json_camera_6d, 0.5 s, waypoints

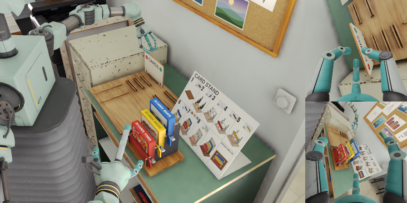R -96 142 840, 10 -55 83, 97 -14 -21, 142, tips 0 -82 147, 71 41 147, -71 41 147. L -7 -302 1613, 42 87 25, -79 48 -37, 31, tips 0 24 147, 20 -11 147, -20 -12 147. Base. Camera 1017, 1 -77 -64
{"right": {"position": [-0.096, 0.142, 0.840], "rotation": [-0.233, -0.824, -0.516, 0.967, -0.140, -0.214], "gripper": 0.142, "thumb": [0.000, -0.082, 0.147], "index": [0.071, 0.041, 0.147], "middle": [-0.071, 0.041, 0.147]}, "left": {"position": [-0.007, -0.302, 1.613], "rotation": [0.444, 0.042, -0.895, -0.792, 0.485, -0.371], "gripper": 0.031, "thumb": [0.000, 0.024, 0.147], "index": [0.020, -0.011, 0.147], "middle": [-0.020, -0.012, 0.147]}, "base": [0.000, 0.000, 0.000]}

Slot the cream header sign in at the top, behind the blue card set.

{"right": {"position": [-0.096, 0.142, 0.840], "rotation": [-0.234, -0.823, -0.517, 0.967, -0.141, -0.214], "gripper": 0.142, "thumb": [0.000, -0.082, 0.147], "index": [0.071, 0.041, 0.147], "middle": [-0.071, 0.041, 0.147]}, "left": {"position": [-0.005, -0.295, 1.624], "rotation": [0.446, 0.047, -0.894, -0.790, 0.490, -0.369], "gripper": 0.032, "thumb": [0.000, 0.024, 0.147], "index": [0.020, -0.012, 0.147], "middle": [-0.021, -0.012, 0.147]}, "base": [0.000, 0.000, 0.000]}
